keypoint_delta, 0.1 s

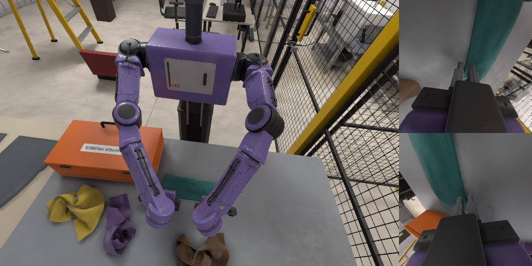R -79 774 259, 7 87 48, -13 49 -86, 12. L 64 772 237, 7 88 47, 13 -48 87, 14. Base. Camera 1657, 4 78 62, 100 -4 0

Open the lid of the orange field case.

R505477502498508491496508481 L521477504489509489487508476 B500500500
